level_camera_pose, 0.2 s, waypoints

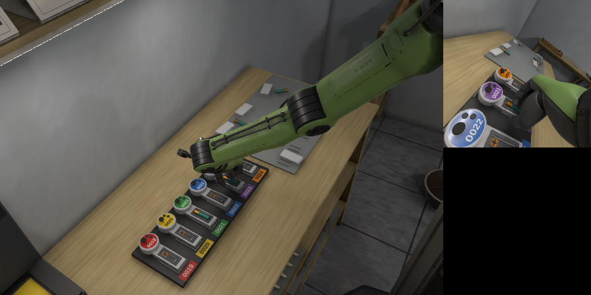R -29 863 753, -1 100 0, 59 1 81, 21, tips 15 28 124, 24 65 125, 6 64 125, -10 40 66. Base. Camera 918, -4 70 72, 100 5 0
R493716438499600500559501581021t500500500i500500500m500500500r500500500 B500500500

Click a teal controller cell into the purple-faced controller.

R494718438499600500559501581023i500501501m500503501
